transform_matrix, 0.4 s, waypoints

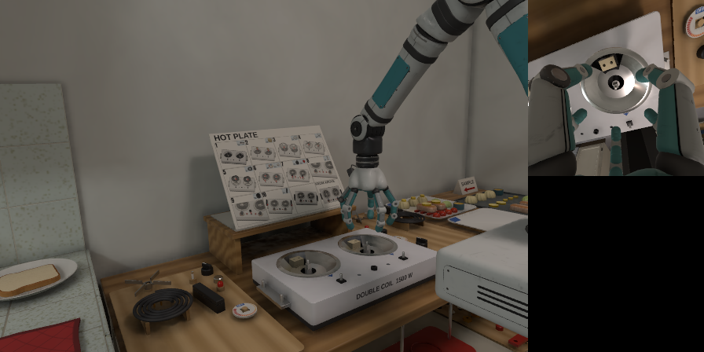R 528 -26 141, 0 0 -100, -95 -30 0, 106, tips 0 -66 147, 55 -18 147, 34 47 147, -35 48 147, -56 -18 147. Base. Camera -144 675 446, 86 -49 -18, -50 -86 -5
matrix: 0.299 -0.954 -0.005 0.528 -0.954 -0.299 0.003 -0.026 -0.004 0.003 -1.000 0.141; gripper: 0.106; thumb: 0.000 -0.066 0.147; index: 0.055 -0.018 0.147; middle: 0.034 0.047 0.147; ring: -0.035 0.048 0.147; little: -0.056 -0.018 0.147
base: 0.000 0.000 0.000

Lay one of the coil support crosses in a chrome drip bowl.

matrix: 0.299 -0.954 -0.005 0.528 -0.954 -0.299 0.003 -0.025 -0.004 0.004 -1.000 0.140; gripper: 0.074; thumb: 0.000 -0.051 0.147; index: 0.038 -0.012 0.147; middle: 0.023 0.031 0.147; ring: -0.024 0.033 0.147; little: -0.038 -0.012 0.147
base: 0.001 -0.044 0.000
